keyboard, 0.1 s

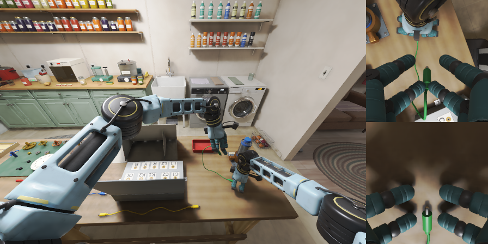R 294 677 349, 0 100 -1, -41 -1 -91, 24, tips 19 -20 109, 19 20 109, -19 20 109, -19 -20 109. L 175 428 380, 34 92 -21, -35 -8 -93, 28, tips 19 22 131, 19 -22 131, -19 -9 128, -19 9 128. Base. Camera 672, 0 59 81, 100 0 0

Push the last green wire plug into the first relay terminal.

R> x1
